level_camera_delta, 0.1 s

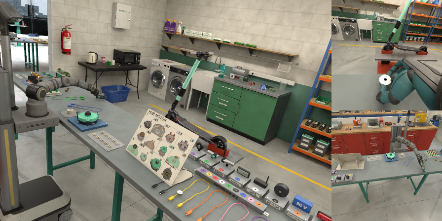R -545 769 2208, -21 79 58, 94 0 33, 13, tips 14 20 90, 14 55 92, 6 36 62. Base. Camera 773, 5 34 94, 99 -15 0

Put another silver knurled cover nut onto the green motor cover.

R500499500500500500487t501505498i501494497m500500497 B500500500
